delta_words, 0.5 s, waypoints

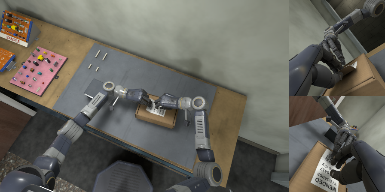R 87 965 329, -36 93 11, -89 -37 27, 7, tips 15 36 125, 24 58 125, 6 58 125, -10 40 66, -21 39 60. L 27 976 349, 76 62 -20, -59 79 18, 0, tips 15 -39 123, 24 -51 125, 7 -51 125, -10 -43 56, -22 -42 51. Base. Camera 1949, 0 93 38, 100 0 0

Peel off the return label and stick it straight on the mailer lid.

R left 8 down 25 away 3 tipaway 0 close 1t500500500i500500500m500500500r500500500l500500501 L left 1 open 1t500491497i499504498m499506497r500501500l501500500 B500500500
